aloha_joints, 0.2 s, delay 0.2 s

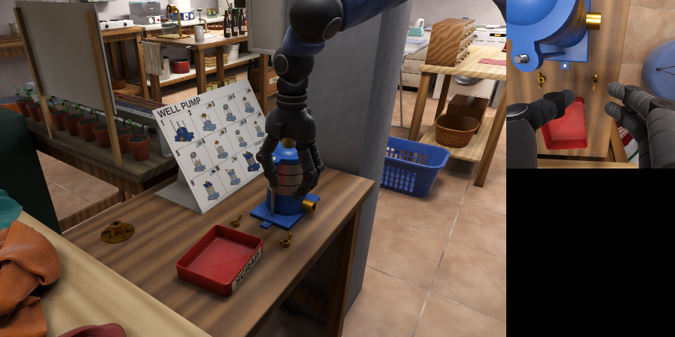R joints 16 129 -22 125 -65 28 -11, 430 -650 159, 1 0 -100, -63 78 -1, 43, tips 0 -34 177, 15 32 178, -15 32 178. Torso joints 464. Base. Camera 682 -1 554, -23 -86 -46, -97 26 -1
[0.282, 2.246, -0.387, 2.176, -1.140, 0.489, -0.196, 0.28, 0.000, -0.034, 0.177, 0.015, 0.032, 0.178, -0.015, 0.032, 0.178, 0.464, 0.000, 0.000, 0.000]

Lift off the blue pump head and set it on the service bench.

[0.332, 2.345, -0.425, 2.053, -1.199, 0.630, -0.377, 0.29, 0.000, -0.034, 0.177, 0.015, 0.033, 0.178, -0.015, 0.032, 0.178, 0.464, 0.000, 0.000, 0.000]
